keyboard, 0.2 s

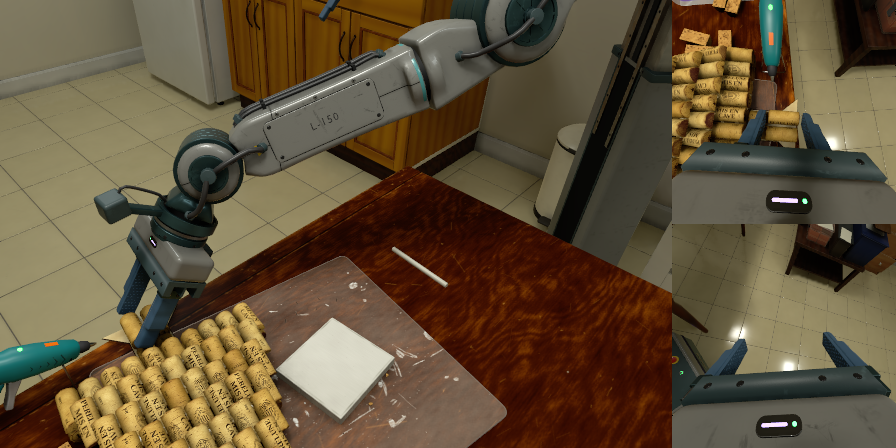R -69 300 1184, -54 73 -42, -81 -32 49, 110. L -224 456 388, -45 82 -34, -60 0 80, 51. Camera 485, 1 62 78, 100 -2 0

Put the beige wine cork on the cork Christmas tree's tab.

L> d2 r8 w2
